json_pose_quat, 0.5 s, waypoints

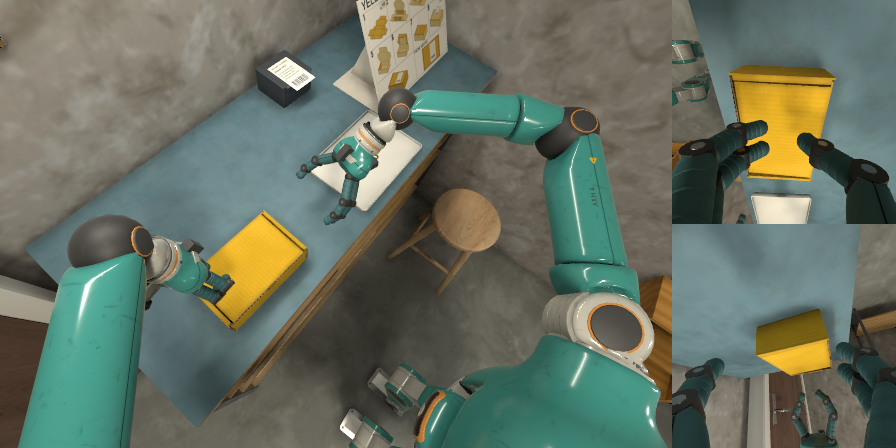R 575 -195 975, 20 66 -72, -94 35 5, 112, tips 0 -69 146, 12 59 147, -12 62 147. L 607 63 990, -4 -22 -97, 100 -5 -3, 27, tips 0 21 144, 12 -24 146, -12 -22 146. Base. Camera 385 80 1552, 19 -39 -90, -78 -62 11
{"right": {"position": [0.575, -0.195, 0.975], "rotation": [0.290, -0.522, 0.768, 0.232], "gripper": 0.112, "thumb": [0.000, -0.069, 0.146], "index": [0.012, 0.059, 0.147], "middle": [-0.012, 0.062, 0.147]}, "left": {"position": [0.607, 0.063, 0.990], "rotation": [0.068, 0.719, 0.685, -0.092], "gripper": 0.027, "thumb": [0.000, 0.021, 0.144], "index": [0.012, -0.024, 0.146], "middle": [-0.012, -0.022, 0.146]}, "base": [0.000, 0.000, 0.000]}

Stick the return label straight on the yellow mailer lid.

{"right": {"position": [0.562, -0.235, 0.988], "rotation": [0.302, -0.361, 0.860, 0.199], "gripper": 0.075, "thumb": [0.000, -0.051, 0.146], "index": [0.012, 0.036, 0.147], "middle": [-0.012, 0.039, 0.147]}, "left": {"position": [0.609, 0.065, 0.992], "rotation": [0.075, 0.719, 0.685, -0.093], "gripper": 0.029, "thumb": [0.000, 0.024, 0.145], "index": [0.012, -0.023, 0.146], "middle": [-0.012, -0.023, 0.147]}}
